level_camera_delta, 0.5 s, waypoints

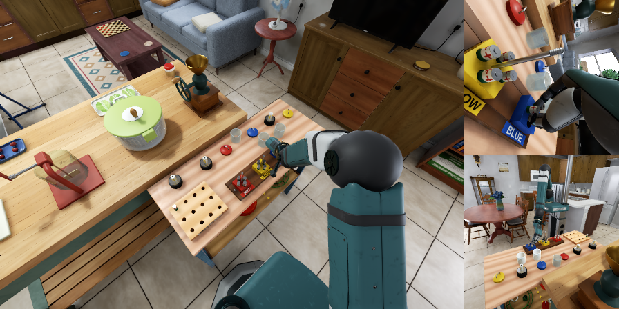R 204 741 502, 39 87 30, -54 -5 84, 9, tips 16 29 124, 16 62 126, 7 45 63. Base. Head 50 57. Camera 805, 0 84 54, 100 0 0

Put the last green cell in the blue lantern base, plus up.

R475424484496502507502t499498500i498504499m499499509 B500500500
